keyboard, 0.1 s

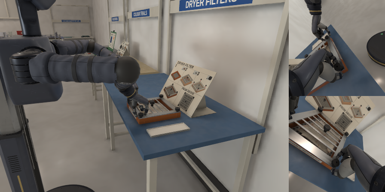R -19 470 953, 0 100 -1, 92 0 39, 22, tips 14 21 124, 15 73 126, 6 43 73, -10 41 61, -22 39 56. L -97 470 1170, -1 100 1, -31 -1 95, 22, tips 15 -21 124, 15 -73 125, 6 -43 73, -10 -39 63, -21 -39 57. Base. Camera 1388, 0 36 93, 100 0 0

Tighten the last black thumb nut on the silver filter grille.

R> q7 L> d1 r1 q8 x1 little -1 -1 0
